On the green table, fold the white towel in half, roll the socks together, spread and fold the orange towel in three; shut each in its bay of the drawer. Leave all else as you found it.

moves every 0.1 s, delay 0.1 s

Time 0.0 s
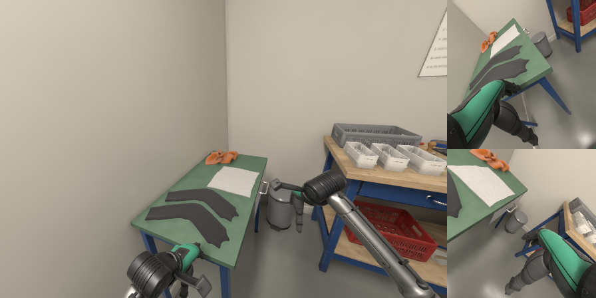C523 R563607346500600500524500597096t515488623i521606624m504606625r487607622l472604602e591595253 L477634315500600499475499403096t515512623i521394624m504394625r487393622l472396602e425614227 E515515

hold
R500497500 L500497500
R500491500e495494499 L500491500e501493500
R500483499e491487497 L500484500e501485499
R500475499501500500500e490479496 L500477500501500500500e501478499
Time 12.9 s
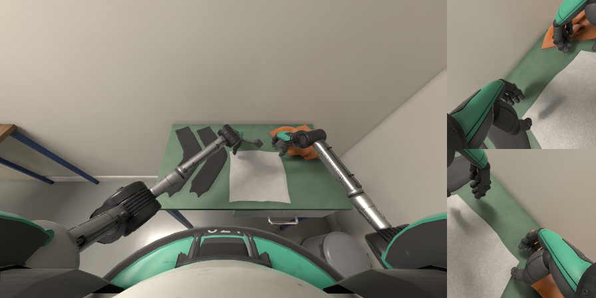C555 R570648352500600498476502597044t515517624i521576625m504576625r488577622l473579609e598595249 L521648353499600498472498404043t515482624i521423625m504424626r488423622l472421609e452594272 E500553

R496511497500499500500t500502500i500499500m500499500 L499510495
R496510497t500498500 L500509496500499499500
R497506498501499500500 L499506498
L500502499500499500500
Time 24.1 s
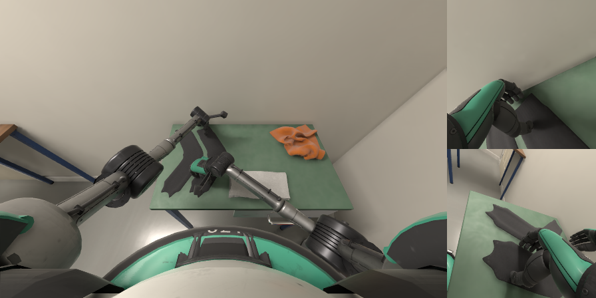C555 R481652316501600499417501556060t515509624i521584626m504585625r488584621l473587609e569603254 L480653389499600503522503402054t515488624i521419625m504418625r487418621l472417609e455580288 E500553

R500505499t500506500i500496500m500495500r500495500l500496500 L501504500t500494500i500505500m500505500r500505500l500505500
R500502499t500506500i500495500r500495500 Li500505500r500505500
R500503499t500505500i500495500m500495500r500495500l500496500 L499501500t500495500i500505500m500505500r500505500l500505500
R500504500t500504500i500495500m500495500r500495500l500496500 L499503500t500496500i500504500m500505500r500505500l500505500
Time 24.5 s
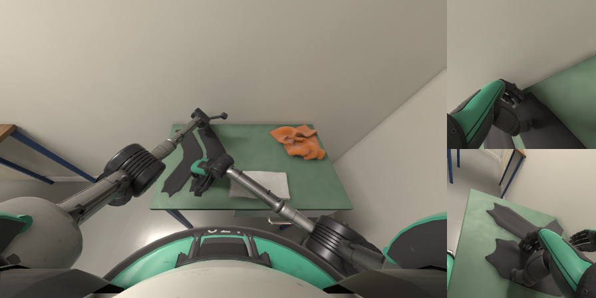C555 R481653316501600499417501556050t515515624i521580626m504580625r488580621l473583609e569603254 L480655389499600503522503402045t515483624i521424625m504423625r487423621l472421609e456579288 E500553

Ri500495500r500495500 L500504500i500504500m500505500r500505500l500505500
Rt500504500i500494500m500496500r500495500l500497500 L500504500t500496500i500504500m500505500r500505500l500505500
R502504500m500496500r500495500l500497500 Li500504500m500505500r500505500l500505500
Rt500504500i500494499m500496500r500495500l500496500 Lt501496500i500504500m500505500r500505500l500505500
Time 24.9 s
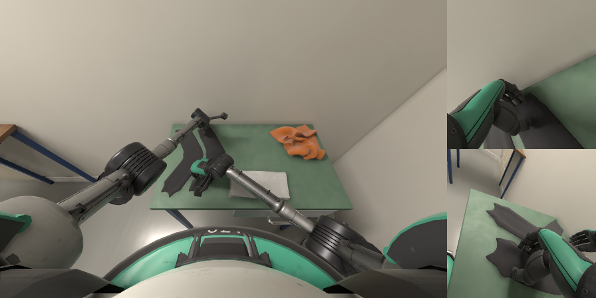C555 R481653317500600500417501556042t515518624i521575626m504575625r488574621l473579609e568603254 L480655389499600503522503402037t514481624i521429625m504429625r487429621l472428609e457578289 E500553

R501505500t500504500i500494499m500496500r500495500 L499505500t501495500i500504500m500505500r500505500l500505500
Rt500504500i500495500m500496501r500495500l500496500 Li500504500m500505500r500505500l500505500
R501504500t500504500i500497500m500496500r500495500l500496500 L499504500t501495500i500504500m500505500r500505500l500505500
R501504501t501505500i500496500m500496500r500495500l500496500 Lt501495500i500504500m500505500r500505500l500506500
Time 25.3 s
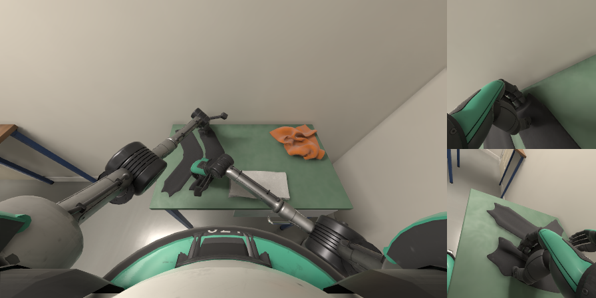C555 R481653317501600500417501556035t514520624i521569625m504570625r488567621l473574609e568603254 L480655389499600503522503402029t514479624i521434625m504435625r487436621l472434609e457578290 E500553

Rt501505500i500496500m500496500r500495500l500496500 Lt501494500i500504500m500505500r500505500l501506500
Ri500496500m500496500r500495500l500495500 Li500504500m500505500r500505500l501506500
Rt500505500i500496500m500496500r500495500l500495500 L499505500t500494500i500504500m500505500r500505500l500506500
Rt500506500i500496500m500496500r500495500l500495500 Lt500494500i500504500m500505500r500505500l500505500
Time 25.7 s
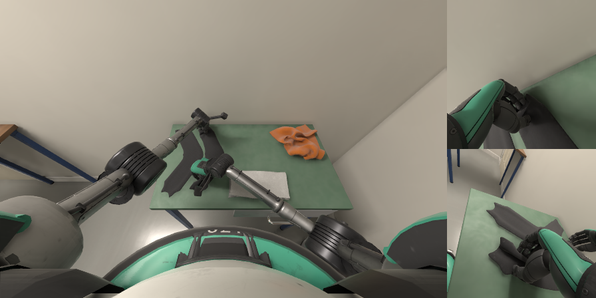C555 R481653317501600499417501556027t515522624i521564625m504565625r488561622l472569610e568603254 L480655389499600503522503402020t515475625i521439625m504442625r487442622l473441609e457578289 E500553

Rt500506500i500496501m500496501r500495500l500495500 Lt501493500i500505500m500505500r500505500l500505500
Rt500506500i500496501m500496501r500495500l500494500 Lt501493500i500505500m500505500r500505500l500506500
Rt501507500i500495500m500496500r500495500l500494500 L499504500t501493500i500505500m500505500r500505500l500506500
Rt501507500i500493500m500495500r500495500l500494500 Lt501492500i500505500m500505500r500505500
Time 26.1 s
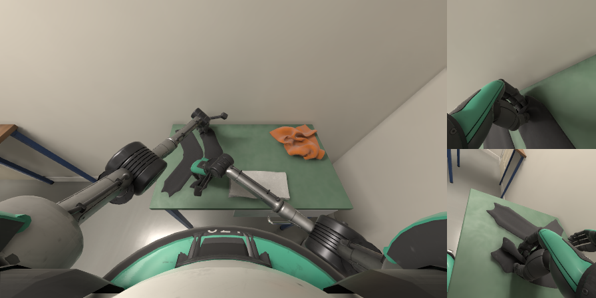C555 R481653317501600499417501556017t514527625i521560626m504561626r488556622l472562610e568603255 L480655389499600503522503402009t514470625i521444625m504448625r487448622l472448610e457578290 E500553

R501504500t501507500i500492499m500495500r500494500l500494500 Lt501492500i500505500m500505500r500505500
Rt500507499i500493499m500495500r500494500l500494500 Lt501491500i500505500r500503500
Rt500507500i500493499m500494500r500495499l500494500 Lt501496499i500506499
Rt500507500i500495499m500494500l500494500 Lt501489497m501503498
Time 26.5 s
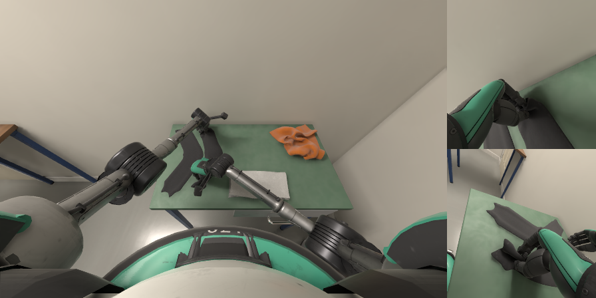C555 R481653317501600499417501556005t515533625i521552626m504555626r487550622l472554610e568603254 L480655389499600503522503402001t514466626i521449626m504451626r487453622l472451609e457578289 E500553

Rt500502500m500494500 Lt502483495i499507498m501505498
Rt501504499i499497499 L499505500t503478493i499509497m501506497
Rt501512497i499494498m501497498
Rt502518495i499492497m501496498
R501504500t502522493i499490496m501496497
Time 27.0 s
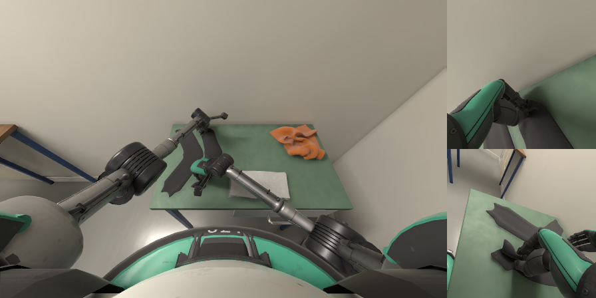C555 R481653317501600500417501556002t515534626i521551626m504551626r487548622l472549610e568603255 L480655389499600503522503402000t514465626i522451625m504451626r487453622l472451609e457578289 E500553

hold
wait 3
R500486500499501500500 L499487499501500500500
R499469500 L498469498503500501500
R496458501e501496511 L496457497504500501500
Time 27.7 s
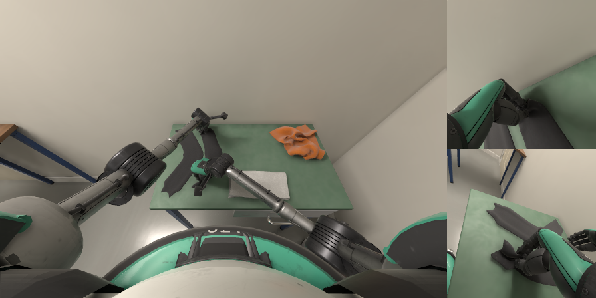C555 R481652316501600499417502556001t515536625i522551626m504552626r487548622l472549610e569603254 L480653389499600503522504402000t514464625i522451625m504451626r487453622l472451609e455579288 E500553

R492459499e502492519 L493458496504500501500
R484466497e493493520 L483465496504500500500
R475477497 L473475497504500501500
R467495496 L464491498503500501500
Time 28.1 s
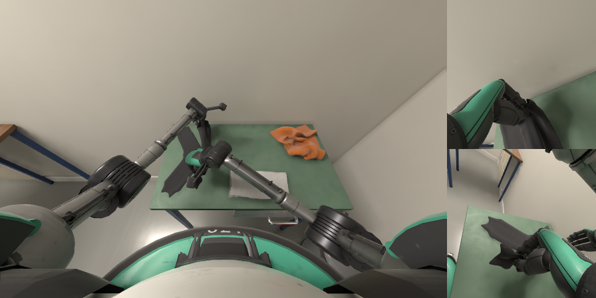C555 R478636316501600499418501557001t515536625i522551626m504552626r487548622l472549610e568600260 L477637388498600510522510403000t514464625i522451625m504451626r487453622l472451609e444585283 E500553

R465511496 L461504499503500501500
R465523495 L461514498503500500500
R467527495 L465518495504500500500
R472529495e481495506 L473521491505500501500
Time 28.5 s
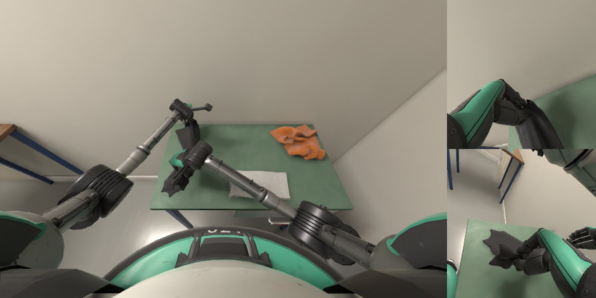C555 R464638314501600498418502557001t515536625i522551626m504552626r487548622l472549610e558600262 L462637387497599514521514403000t514464625i522451625m504451626r487453622l472451609e435587278 E500553

R477529496e488492513 L483522485505500502500
R487522498e495493512 L497521477506500501500
R494513499e498495508 L509519469506500501500
R499507500r500499500e502497506 L516518464506500501500
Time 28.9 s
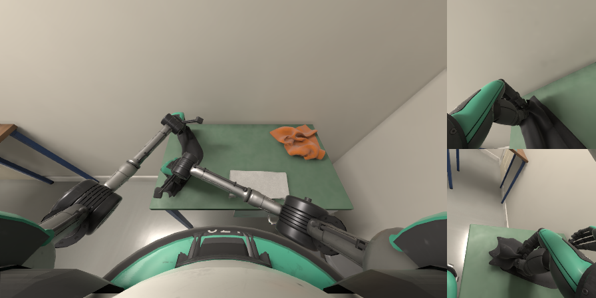C555 R455649312502600498418502557001t515536625i522551626m504552626r487548621l472549610e551597265 L454645381495598521521522405000t514464625i522451625m504451626r487453622l472451609e429592270 E500553

R500504500t502519494e502497506 L518515465505500501500i498508497m500506497
Rt501511496i499497499m500501499r499506501l499506501e502499504 L512510477503500501500t502489496i499501499m500499498r500494501l499494501
R500501500t500496499i499511501m500512500r499514501l498516501 L505504492t501504498i500488501m500490498r499484501l498485501
Rt500486499i499519500m500520500r499523501l500522500 Lt501514499i500479500m500479499r500477500l499479500
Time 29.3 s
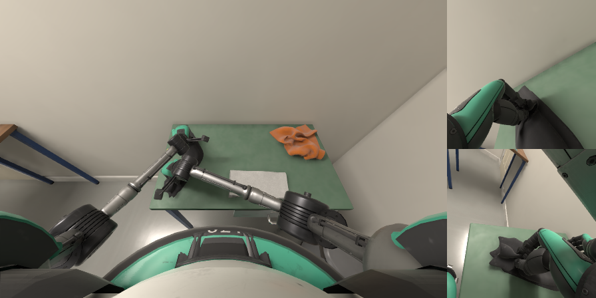C555 R454651313501600498418502557001t515536625i522552626m504552626r487548622l472550610e552596268 L460651369494596528521529407000t514463625i521450625m504451626r487452622l472450610e428598258 E500553

Rt500482500i499520499m500517500r500516500l501520499 Lt500517500i500480500l500481499
Rt500487500m500511500r502508499l502511499 Li500486499m500485501r501489499l502489499
Ri500506499r501507499l501506499 Lt500506500m500494500r501495499l502494499
Rt500499500
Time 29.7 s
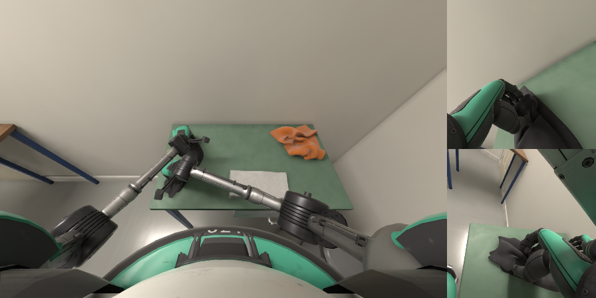C555 R454651312501600498418502557035t515521625i521572626m504572626r487568622l472574610e552596267 L460652369494596528521529406032t515477624i521429626m504430625r487430622l471428610e428598258 E500553

Lr500499500
hold
R500496500t500498500i500502500m500502499r500502500l500502500 L501497499t500504500i500498500m500497500r500497500l500497500
R501481500t500493500i500507500m500508499r500507500l500506500 L502484495496500499500t500511500i500492500m500492500r500492500l500493500e492496502
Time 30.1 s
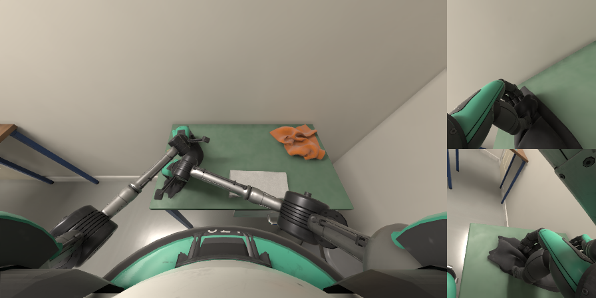C555 R454651313501600498418502557038t515520624i521574625m504573626r487574622l472576609e552596268 L460652369494596528521529406036t515479624i521427625m504428625r488427621l473425609e428598258 E500553

R504466501500501500500t500498500i500502500m500502500r500502500l500502500 L504471491493500498500t500512500i500492500m500491500r500491500e488494504
R515466502500503500500t500498500i500501500m500502500r500502500l500501500 L503472495493500499500t500506500m500494500l500495500
R528476504500504500500 L500483500495500499500t500501500l500497500
R539485506501505500500 L497492507
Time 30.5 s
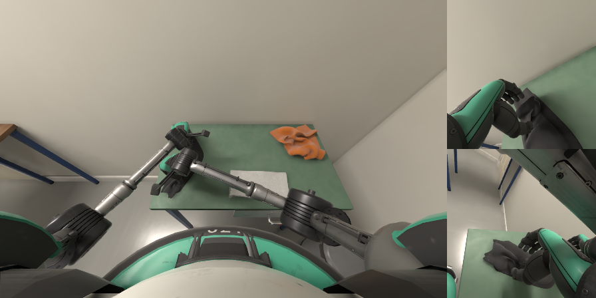C555 R457641313501600499419501558046t515516625i521577625m504577625r487578622l472579609e555596269 L461643366495598521521522405055t515489624i521420625m504419625r488419621l473418609e425596259 E500553

R545489507501506501500 L495497510498500500500
R547491508501507501500 L494500510498500500500
R547492507500507500500 L494500510
R546492507500507500500 L495501510499500500500
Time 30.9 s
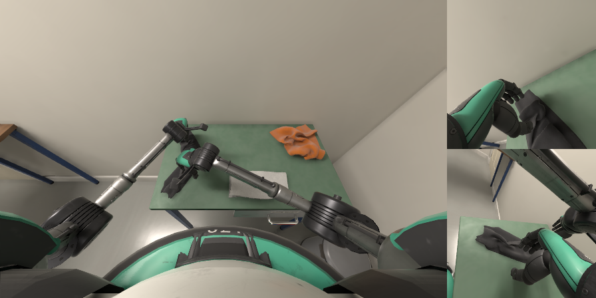C555 R474635316499600500424499565046t515516624i521577625m504578625r487578622l472580609e570597266 L459641370496598518521518404054t515488624i521419625m504419625r488418621l473417609e425594263 E500553

R546492507501507500500 L494500511498500500500
R546491508501507501500e537492490 L494499511
R547492508501507501500e537490490 L494500510499500499500
R547491508501507500500e535488488 L495500510499500499500
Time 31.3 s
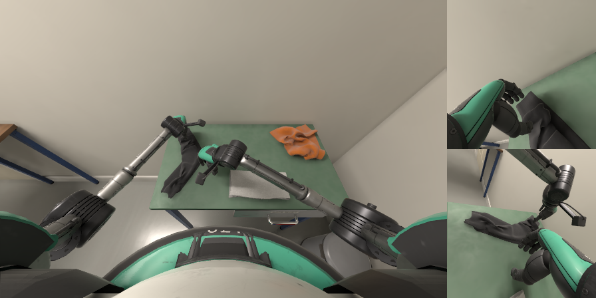C555 R493632319498600502431498572046t515516624i521577625m504578625r487578622l472580609e585596262 L457642374496599516521516404054t515488624i521419625m504419625r488418621l473417609e426593266 E500553

R546492507501507500500e533488487 L494500510
R546491507501507501500 L494499511499500500500
R546492507501507501500 L494502510
R546491508501507500500 L495500511499500500500
